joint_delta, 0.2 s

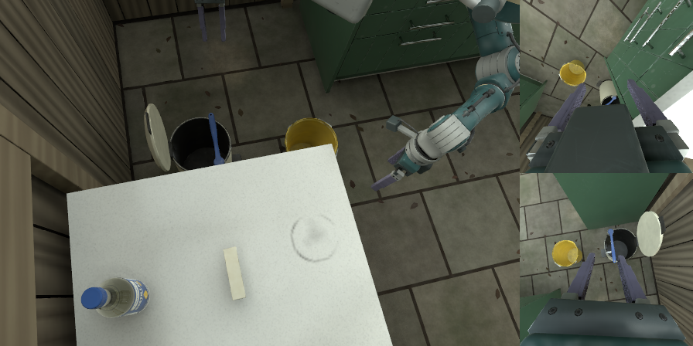R joints -36 48 20 120 -114 63 -24, 256 -291 821, 38 32 -87, 52 -85 -8, 43. L joints 46 54 -41 84 69 -90 104, 385 310 883, 10 -12 -99, 99 -7 11, 80. Torso joints 561. Camera 813 163 1726, -29 -12 -95, -54 84 6

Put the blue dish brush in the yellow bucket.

R583477446327655409216500 L500500500499500500500500
